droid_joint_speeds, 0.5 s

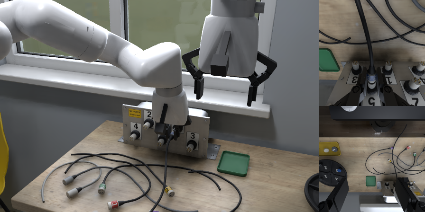R joints 67 -32 -26 112 -14 97 -137, 346 -184 1150, 0 0 -100, 0 100 0, 89. L joints 33 25 1 95 -10 48 -139, 594 -5 921, 24 -1 -97, -1 100 -1, 18. Camera -240 -259 1365, 87 31 -38, 34 -94 1

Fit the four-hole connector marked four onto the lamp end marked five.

[0.00, 0.00, 0.00, 0.00, 0.00, 0.00, 0.00, 0.00, -0.01, 0.03, 0.00, -0.04, -0.01, -0.01, 0.00, 1.00]
